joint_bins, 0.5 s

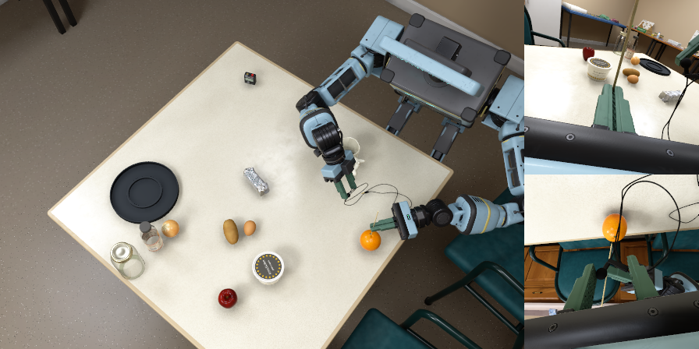R joints 115 15 -40 76 -102 97 143, 643 -49 220, 17 58 -80, -98 7 -16, 41. L joints 103 42 -67 102 -141 18 -142, 685 76 168, 71 -70 -9, -70 -71 7, 1. Torso joints 246. Base. Camera 1403 190 1680, -39 -30 -87, -57 82 -3

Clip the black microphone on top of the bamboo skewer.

128 128 128 128 128 128 128 72 124 129 128 127 126 125 127 0 128 128 128 128
